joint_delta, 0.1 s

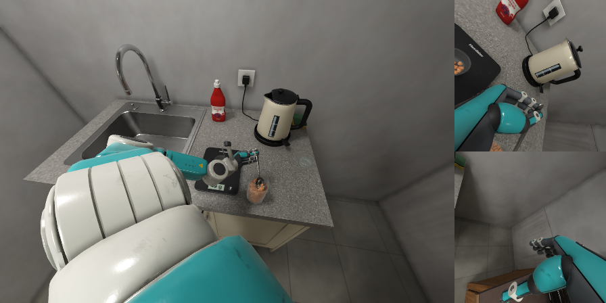R joints 93 57 -52 104 -108 103 -138, 358 -212 417, 0 0 -100, 100 -7 0, 63, tips 10 -8 81, 14 69 82, 3 70 83, -8 70 80, -19 69 68. L joints -15 62 -26 108 -54 -35 -120, 333 266 161, 90 -41 11, -38 -68 63, 0, tips 10 -26 81, 14 -35 83, 2 -33 83, -9 -31 80, -17 -30 72. Torso joints 565. Head 54 49. Camera 66 63 542, 38 52 -76, 80 -59 0

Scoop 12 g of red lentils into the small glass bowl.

L512521502492559538517500t499488495i499507497m501505497r500501500l500500500 E499500
